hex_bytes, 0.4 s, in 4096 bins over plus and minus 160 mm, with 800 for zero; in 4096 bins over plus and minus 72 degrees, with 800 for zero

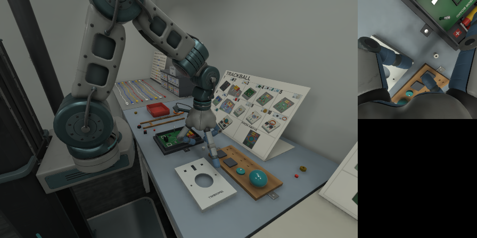R 69 364 504, -2 100 4, 94 1 34, 33, tips 0 -26 127, 124 0 139, 0 26 127, -124 0 139. Base. Camera 1224, -1 45 90, 100 2 0

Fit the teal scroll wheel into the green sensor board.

67A90A8387FB80C85DCBD800800800800800800800800800800800800800800800
